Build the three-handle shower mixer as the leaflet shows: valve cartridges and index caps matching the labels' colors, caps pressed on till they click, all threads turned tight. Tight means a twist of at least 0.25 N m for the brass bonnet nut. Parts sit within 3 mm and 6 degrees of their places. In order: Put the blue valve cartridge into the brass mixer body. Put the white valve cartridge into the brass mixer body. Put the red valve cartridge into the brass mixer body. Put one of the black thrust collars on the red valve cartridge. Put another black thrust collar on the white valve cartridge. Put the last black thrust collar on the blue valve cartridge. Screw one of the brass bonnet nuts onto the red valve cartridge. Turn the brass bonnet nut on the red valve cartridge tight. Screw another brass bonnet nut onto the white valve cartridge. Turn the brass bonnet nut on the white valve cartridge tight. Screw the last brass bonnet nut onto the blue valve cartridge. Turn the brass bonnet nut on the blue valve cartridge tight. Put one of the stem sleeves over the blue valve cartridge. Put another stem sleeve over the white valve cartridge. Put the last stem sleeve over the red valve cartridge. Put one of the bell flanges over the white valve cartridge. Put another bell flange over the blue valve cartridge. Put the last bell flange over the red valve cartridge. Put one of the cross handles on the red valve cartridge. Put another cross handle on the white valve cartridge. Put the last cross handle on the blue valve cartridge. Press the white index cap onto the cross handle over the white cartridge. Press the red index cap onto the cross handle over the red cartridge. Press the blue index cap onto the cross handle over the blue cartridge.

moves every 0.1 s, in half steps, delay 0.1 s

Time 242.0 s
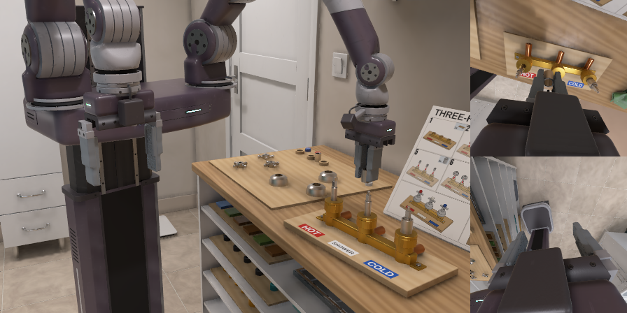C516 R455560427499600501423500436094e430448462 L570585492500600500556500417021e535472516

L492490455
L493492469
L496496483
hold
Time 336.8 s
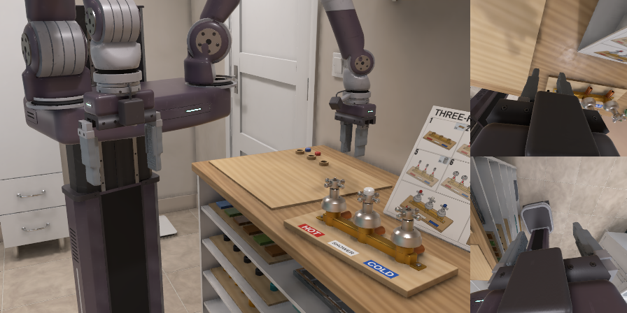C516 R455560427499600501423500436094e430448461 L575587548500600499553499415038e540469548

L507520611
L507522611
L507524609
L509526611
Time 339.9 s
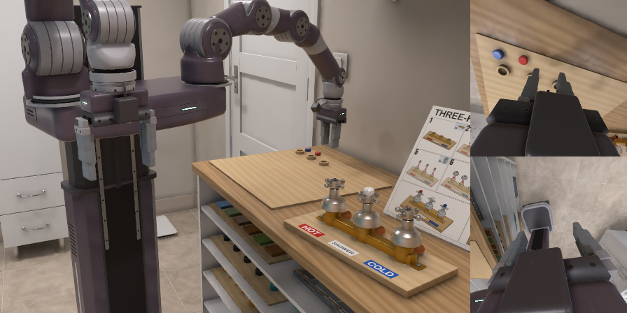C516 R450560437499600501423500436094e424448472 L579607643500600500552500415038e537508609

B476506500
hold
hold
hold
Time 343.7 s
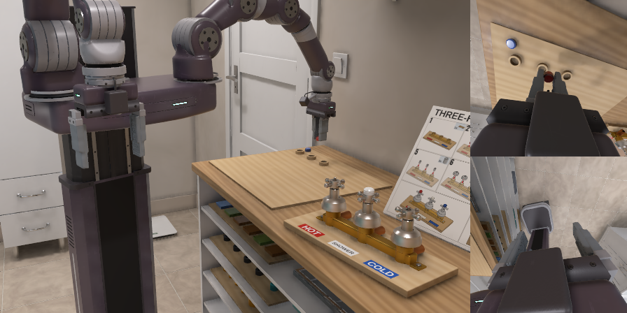C516 R445560448499600500423500436094e420448482 L571601640501600501551500414021e532494611

L486474392498504502500
L486474392498504500500
L486474394498504500500
L486474392498504500500
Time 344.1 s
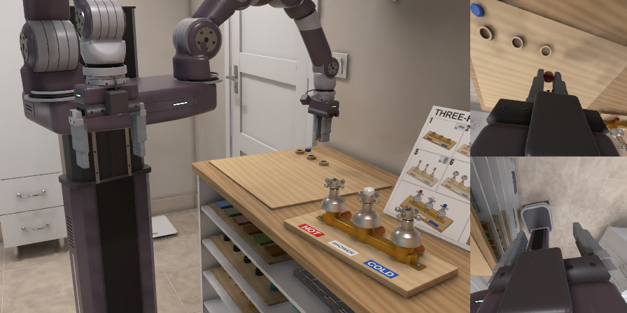C516 R445560448499600500423500436094e420448482 L569597620500600501549501413021e533483598

L486476392498504502500
L484478394498504502500
L486478392498504500500
L486480392498504500500
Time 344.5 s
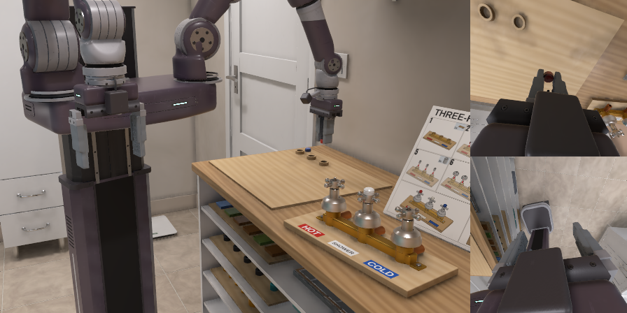C516 R445560448499600501423500436094e420448482 L566592595500600501546501411021e532475585

L484482392
L484484392498504502500
L484488392
L486490392498504500500
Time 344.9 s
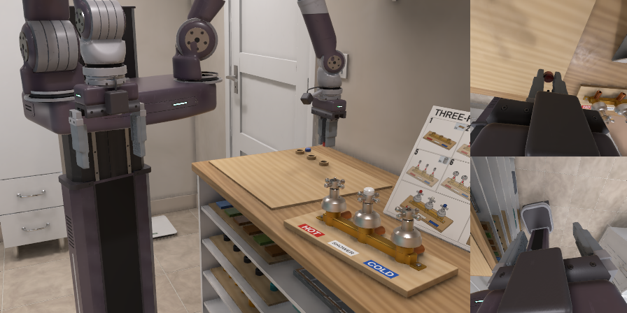C516 R445560448499600501423500436094e420448482 L564588572500600501544501410021e530470570

L486492392498504500500
L486492392498504500500
L486492392498504500500
L484492392498504500500
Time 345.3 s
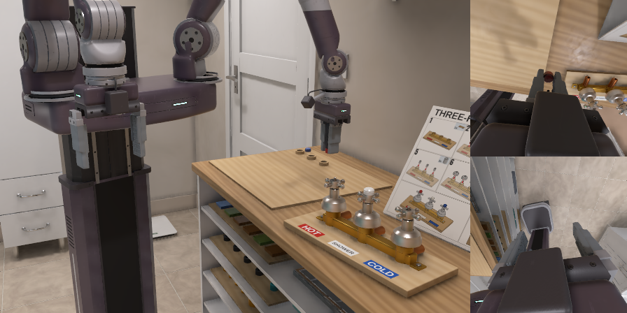C516 R445560448499600501423500436094e420448482 L561587549500600501541501409021e528469556

L484492392498504500500
L486494394498504500500
L488494398
L489494409498502502500
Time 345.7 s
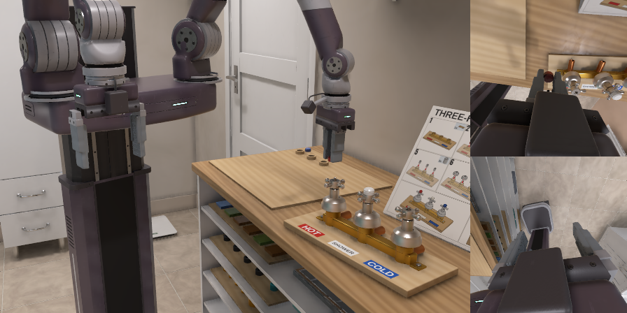C516 R445560448499600501423500436094e420448482 L558585526500600501538501408021e525469542

L489494423498504500500
L492496437
L494494453
L495496469
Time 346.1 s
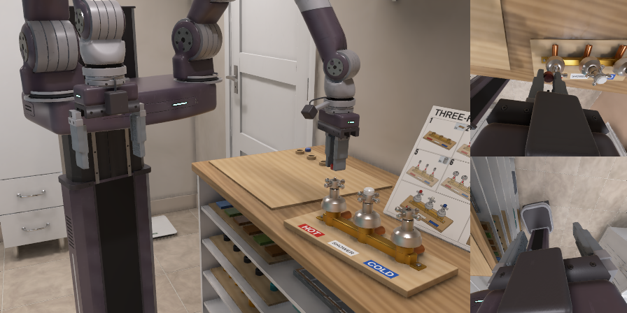C516 R445560448499600501423500436094e420448482 L557585509500600501536501407021e523472533

L498498484
hold
hold
L498498502
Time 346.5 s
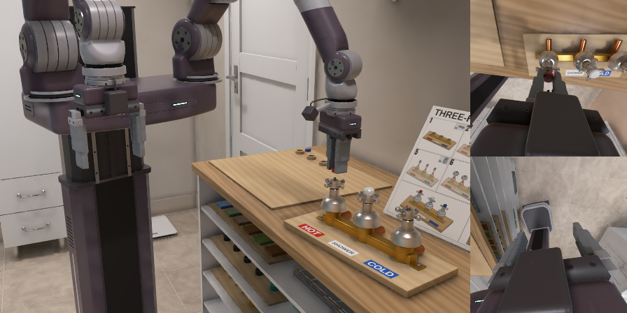C516 R445560448499600501423500436094e420448482 L556584504500600500536500407021e522472531

hold
hold
L498498502
L500498504
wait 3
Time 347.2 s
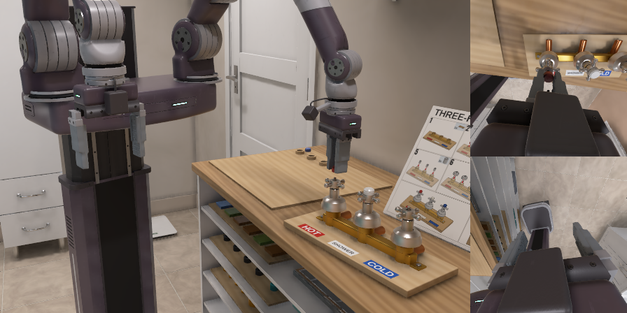C516 R445560448499600501423500436094e420448482 L556584505500600500536500407021e522472531

L496506502
L494512503
L494514501
L496514502
L498514502
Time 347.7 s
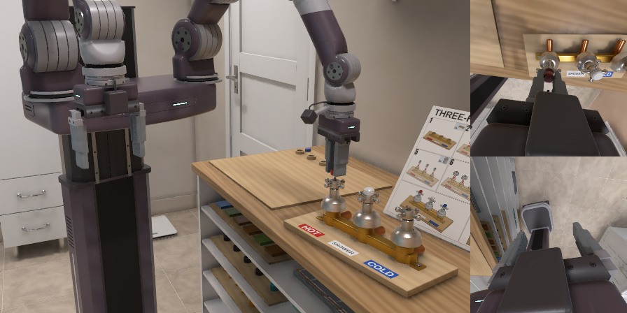C516 R445560448499600501423500436094e420448482 L556587505500600500536500407021e523474530

L500514502
L498514502
L498512502
L498516502
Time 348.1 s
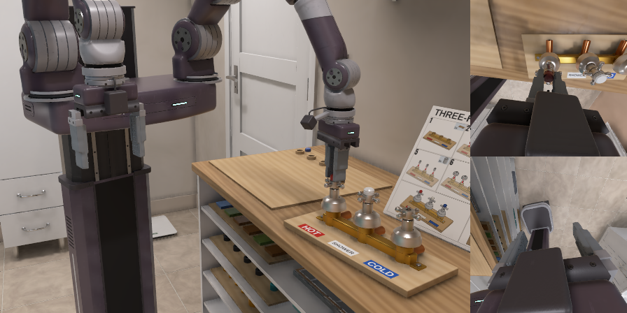C516 R445560448499600501423500436094e420448482 L556589505500600500536500407021e524476530

L498520502500502502500
L498522502
L498520504
L498514504
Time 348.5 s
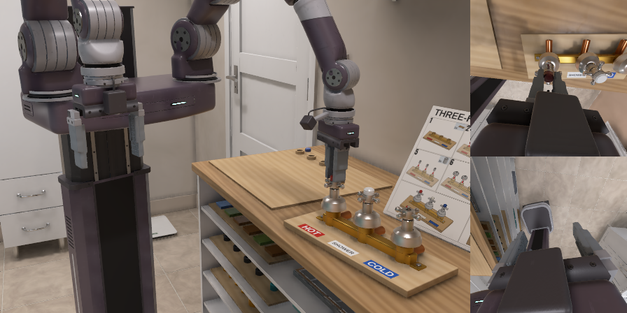C516 R444560448499600501423500436094e420448482 L555590505500600500536499407021e524476529

L498506504
L498500504
L498494504
hold
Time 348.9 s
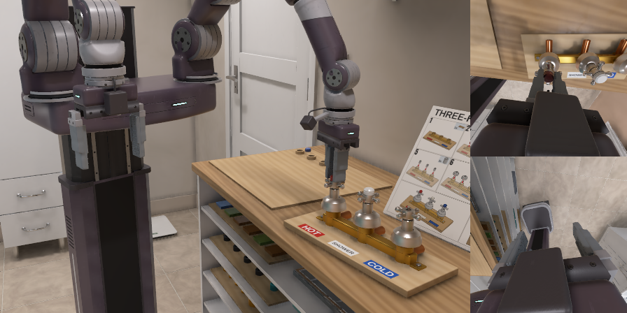C516 R445560447499600501423500436094e420448482 L555590505500600500536500407021e524476530

hold
L498494502500500500517
hold
hold
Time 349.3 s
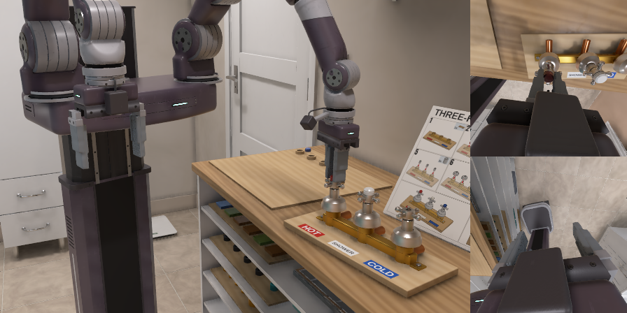C516 R445560448499600501423500436094e419448482 L555590505500600500536500407021e523476530

hold
hold
hold
L499472508
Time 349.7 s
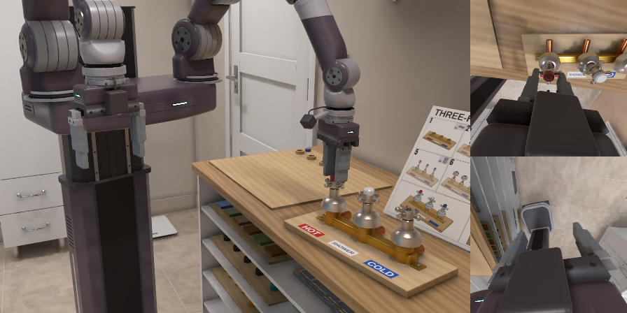C516 R445560448499600501423500436094e420448482 L555589505500600500536500407038e523475530

L500450522500498500500
L501458556
L503480591500496500500
L506496607
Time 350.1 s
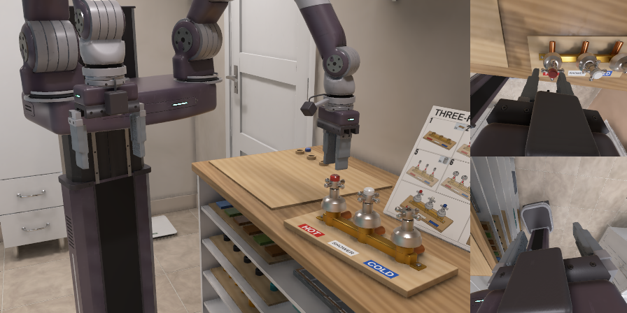C516 R445560448499600501423500436094e420448482 L556582510500600500536500407038e522469535

L505504611502496500500
L505510613502496500500
L506510611500496500500
L503508613
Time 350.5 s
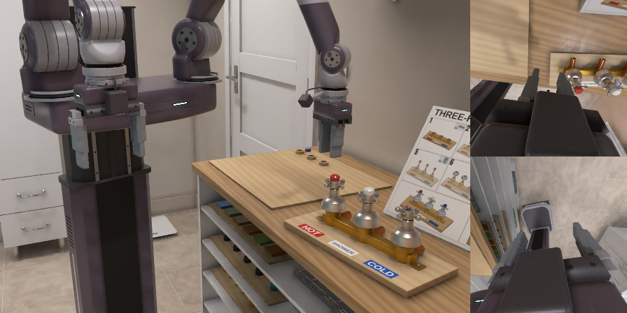C516 R445560448499600501423500436094e420448482 L558583533500600499539499408038e524466548

L503508613502496500500
L505510615
L505510613502496500500
L505508613
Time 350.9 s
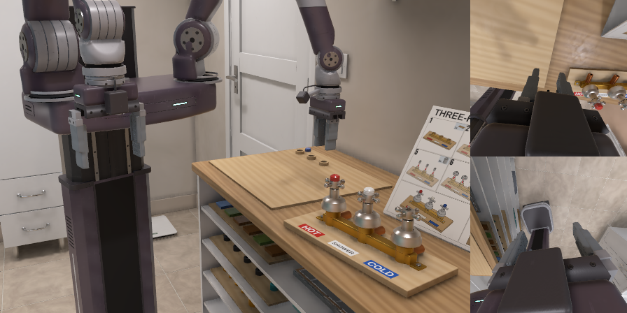C516 R445560448499600501423500436094e420448482 L559585557500600499541499409038e527466562

L505510613502496498500
L505512613502496498500
L504516611504496500500
L506518611504496500500
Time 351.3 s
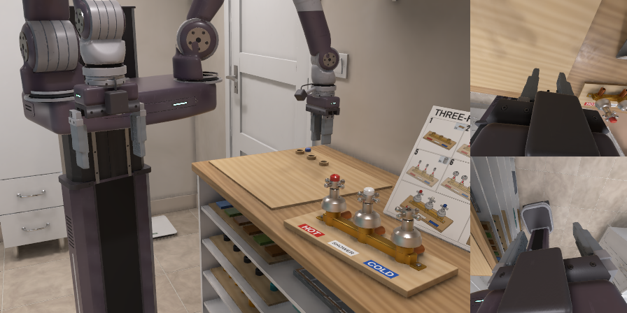C516 R445560448499600501423500436094e420448482 L561588581500600498544499410038e529469577

L504520611502496500500
L504522611502496498500
L506524611502496498500
L506524609
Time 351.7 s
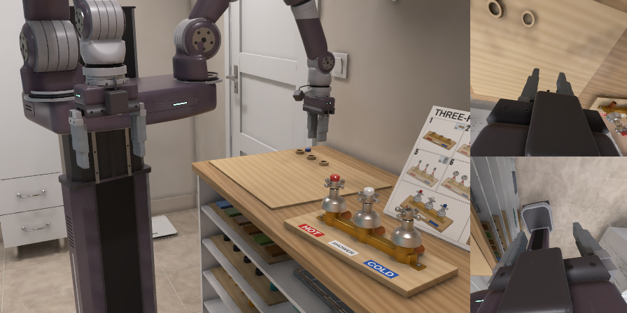C516 R445560448499600501423500436094e420448482 L562592605500600499546499411038e530475592

L506524609502496500500
L506526611
L506526611504496498500
L504524611504496498500
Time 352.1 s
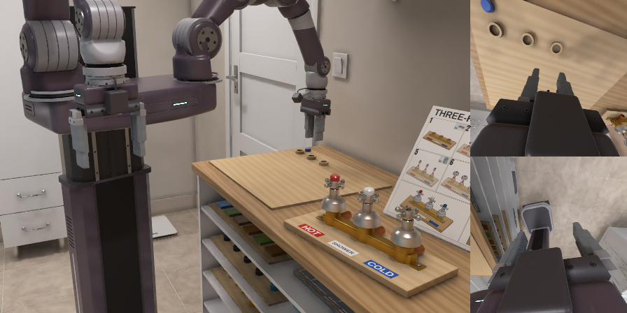C516 R445560448499600501423500436094e420448482 L564598628499600498548499412038e530485606

L504524607502496498500
L504524603502496500500
L505522597
L504518581502498498500
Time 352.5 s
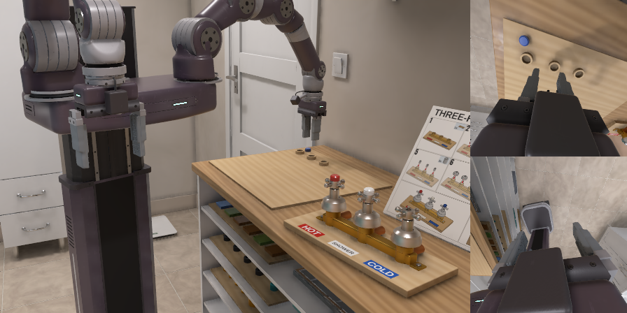C516 R445560448499600501423500436094e420448482 L565603650499600499551499414038e528497618

L504514567502496498500
L501510548
L501508532
L500504516
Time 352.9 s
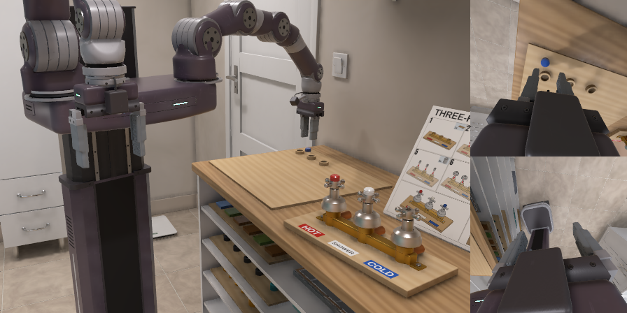C516 R445560448499600501423500436094e420448482 L566607665499600499553499415038e527510624

hold
L500498500
hold
L500500500
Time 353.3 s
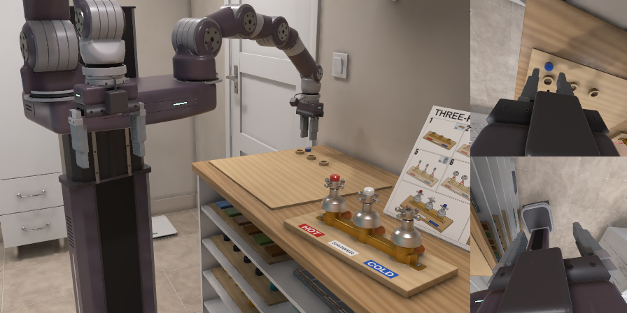C516 R445560448499600501423500436094e420448482 L566608667500600499553500415038e527512625

L498518500
L498536498
L498542498
L500536498
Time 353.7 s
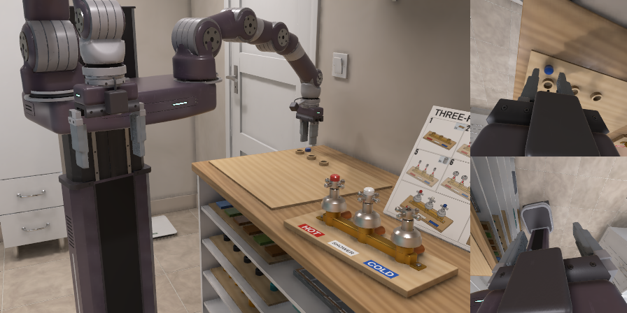C516 R445560448499600501423500436094e420448482 L566613667500600499553500415038e527516625

L498528498
L498520498
L498508500502500498500
hold
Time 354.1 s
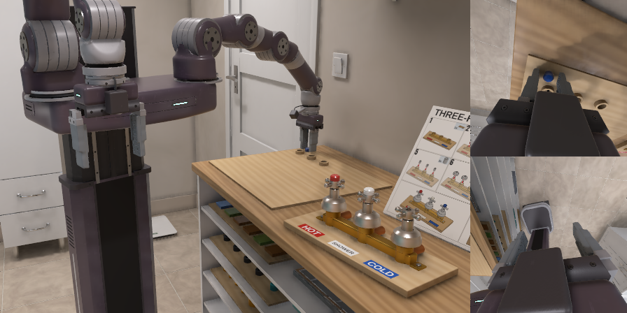C516 R445560448499600501423500436094e420448482 L566619667500600499553500415038e527523625

hold
L498498498500500500462
hold
hold
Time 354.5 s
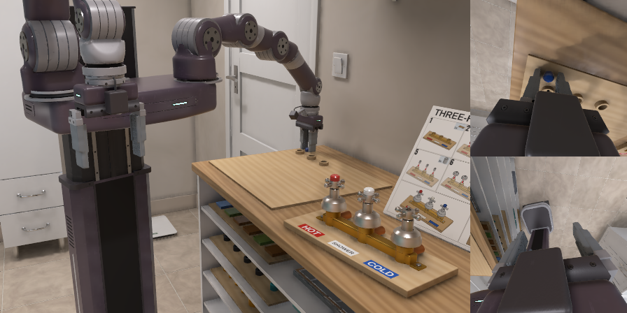C516 R445560448499600501423500436094e420448482 L566619667500600500553500415021e527523625

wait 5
L498498498
hold
hold
L498472498
L499444494
L500428474
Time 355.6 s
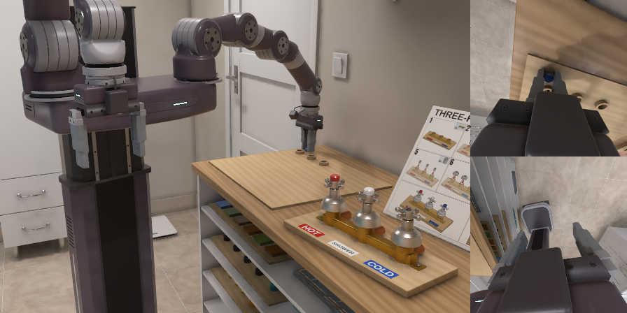C516 R445560448499600501423500436094e420448482 L566617667500600500553500415021e527520625

L501430446
L502448420498498502500
L501470400498496502500
L502484392
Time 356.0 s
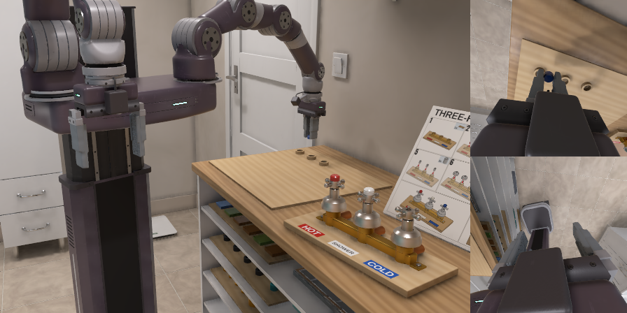C516 R445560448499600500423500436094e420448482 L567604657500600501553500415021e528502620

L502486392498498500500
L502484392498496500500
L502484392
L502486390498498502500
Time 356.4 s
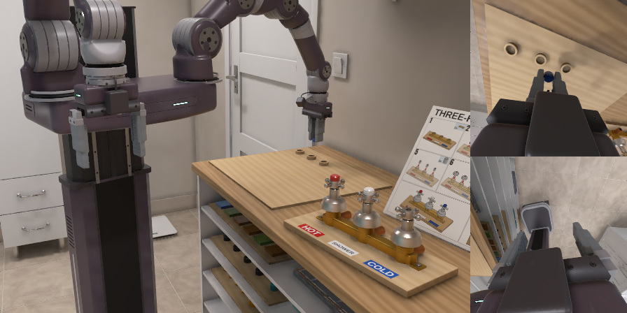C516 R445560448499600500423500436094e420448482 L568601635501600501555500417021e531490609

L502486392498498502500
L502486392498496500500
L502486394
L502486394500498500500
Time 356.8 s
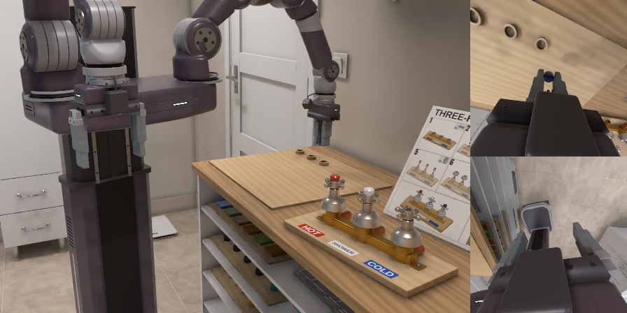C516 R445560448499600500423500436094e420448482 L569599612500600501557500418021e534483596

L502486394500496500500
L504486398498496500500
L503488408
L501490424
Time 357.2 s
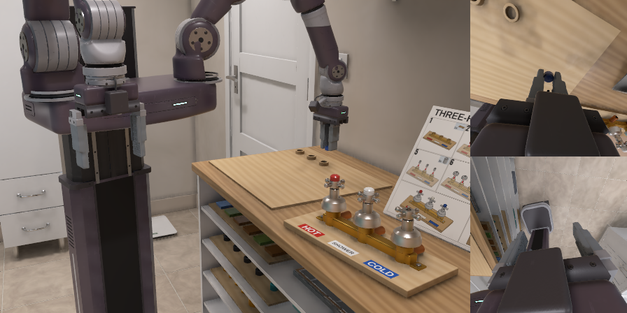C516 R445560448499600501423500436094e420448482 L569596590500600501559501419021e535479582

L500490438498498500500
L498492454
L499494468
L500496484
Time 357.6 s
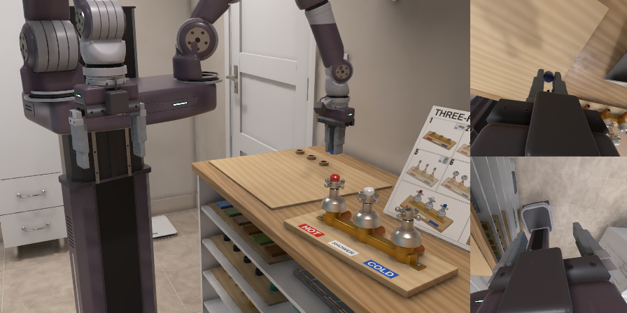C516 R445560448499600501423500436094e420448482 L570595576500600500560500420021e535477573

hold
hold
hold
hold
hold
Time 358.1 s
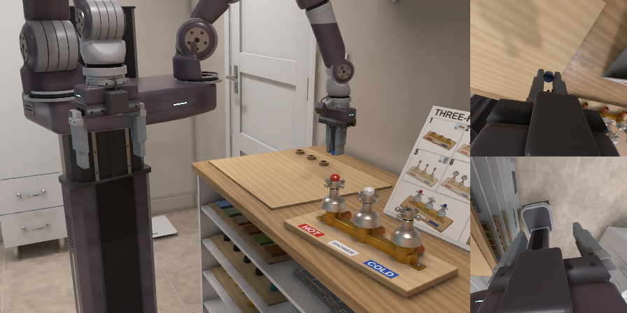C516 R445560448499600501423500436094e420448482 L570595574500600500560500420021e535477572

hold
L496498502
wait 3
B504499500
B516495500
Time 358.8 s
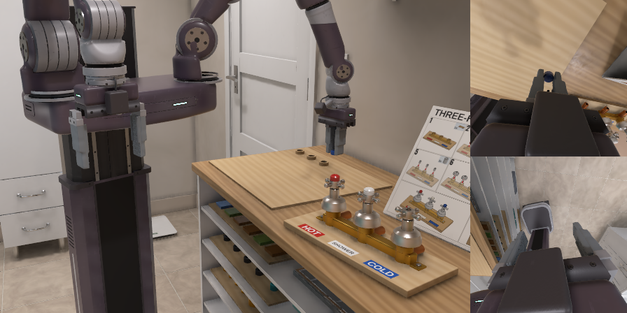C516 R445560448499600501423500436094e420448482 L570595574500600500560500420021e535477572

B531491501
B541488501
B543488501
B536490501
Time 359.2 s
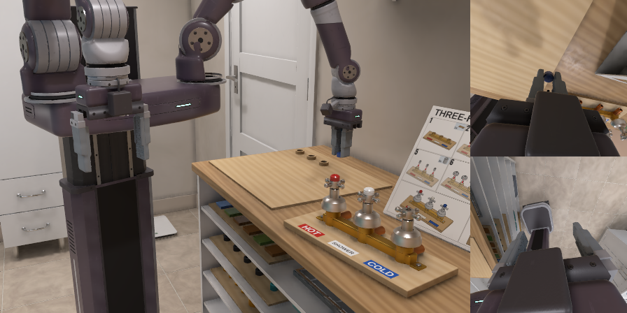C516 R449560438499600500423500436094e424448471 L574594564500600499560499420021e540477561

B521494501
hold
hold
hold
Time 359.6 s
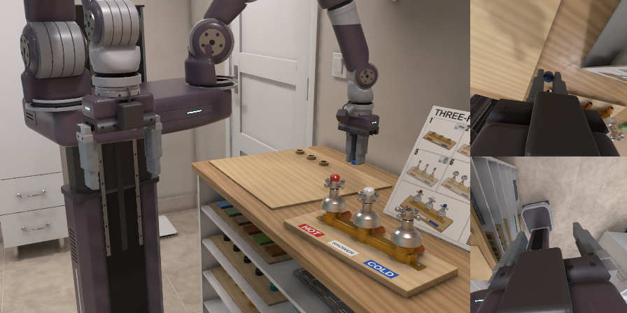C516 R455561426499600501423500436094e428448462 L579595553500600501560501420021e544476552

hold
hold
hold
hold
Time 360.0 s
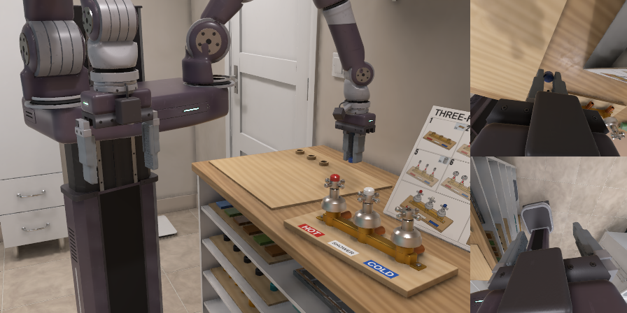C516 R454560428499600501423500436094e429448462 L579595555500600500560500420021e544477552

hold
hold
L498498496
L499496472
